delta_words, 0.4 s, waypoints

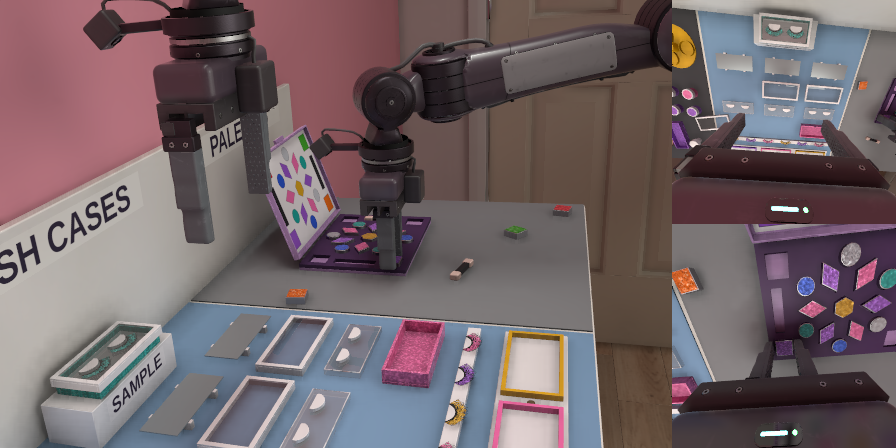R 47 370 873, 0 100 0, 28 0 96, 29. L -100 183 566, 0 100 0, 29 0 96, 110. Base. Camera 391, -2 35 94, 100 7 0

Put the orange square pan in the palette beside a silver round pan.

R up 8 tipaway 0 L right 0 tipaway 0 B500500500
